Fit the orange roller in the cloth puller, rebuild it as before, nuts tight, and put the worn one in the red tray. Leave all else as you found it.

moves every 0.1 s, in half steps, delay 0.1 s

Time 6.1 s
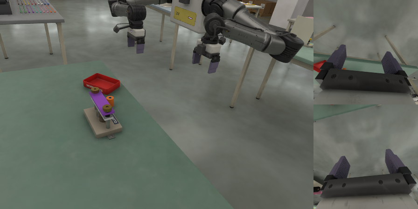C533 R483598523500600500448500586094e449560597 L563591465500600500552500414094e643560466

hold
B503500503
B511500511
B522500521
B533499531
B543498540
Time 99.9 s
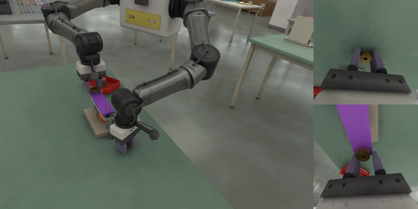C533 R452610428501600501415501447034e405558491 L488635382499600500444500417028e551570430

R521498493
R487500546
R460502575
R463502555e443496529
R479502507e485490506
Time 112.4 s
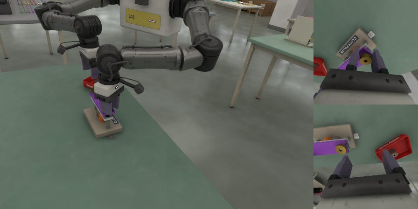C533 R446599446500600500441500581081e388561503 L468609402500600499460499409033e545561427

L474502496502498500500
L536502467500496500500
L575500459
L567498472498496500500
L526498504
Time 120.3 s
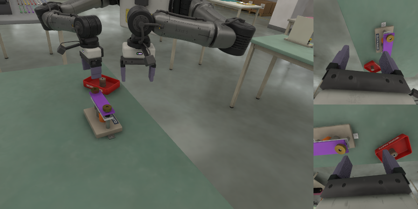C533 R446599446500600500441500581081e388561503 L494581408500600500402500482080e573545428

hold
hold
hold
hold
hold
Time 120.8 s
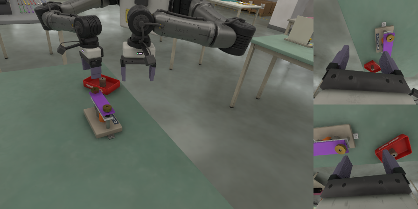C533 R446599446500600500441500581081e388561503 L494581408500600500402500482080e573545428

hold
hold
hold
hold
hold
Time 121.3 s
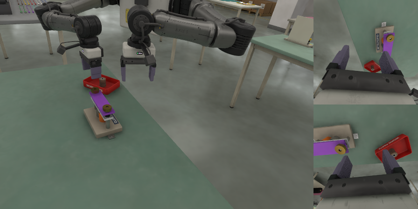C533 R446599446500600500441500581081e388561503 L494581408500600500402500482080e573545428

done
